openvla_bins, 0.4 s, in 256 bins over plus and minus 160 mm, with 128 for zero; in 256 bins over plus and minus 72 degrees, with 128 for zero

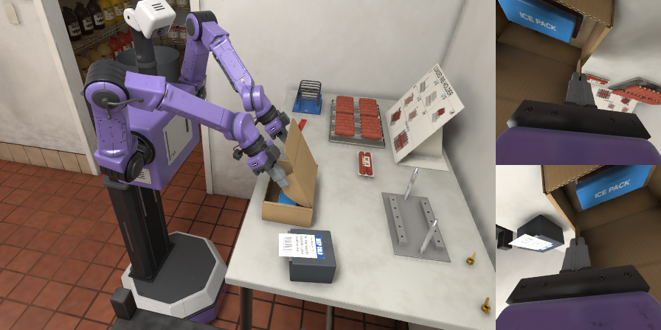R 103 48 978, 62 73 31, 38 -61 70, 2. L 149 -64 1129, 63 69 37, 8 -53 84, 2. Base. Camera 774, 1 -80 -60

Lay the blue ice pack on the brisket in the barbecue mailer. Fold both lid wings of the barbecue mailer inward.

116 142 142 122 141 109 1 115 142 142 122 142 109 81 128 128 128
